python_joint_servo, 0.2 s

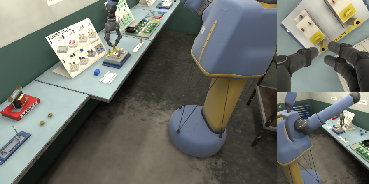R joints 120 34 -120 102 -73 21 134, 777 -212 929, -1 0 -100, 93 36 -1, 14, tips 0 -21 177, 15 19 178, -15 13 177. Torso joints 561. Base. Camera 751 1184 1579, -10 -77 -63, -99 11 3
arm.servo_j([2.089, 0.602, -2.096, 1.786, -1.276, 0.367, 2.330])
arm.gripper.move(0.014)
arm.move_thumb(0.000, -0.021, 0.177)
arm.move_index(0.015, 0.019, 0.178)
arm.move_middle(-0.015, 0.013, 0.177)
torso.move(0.561)
base.move(0.000, 0.000, 0.000)

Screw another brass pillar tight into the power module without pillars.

arm.servo_j([2.116, 0.586, -2.139, 1.789, -1.235, 0.378, 1.898])
arm.gripper.move(0.016)
arm.move_thumb(0.000, -0.022, 0.177)
arm.move_index(0.015, 0.018, 0.178)
arm.move_middle(-0.015, 0.017, 0.177)
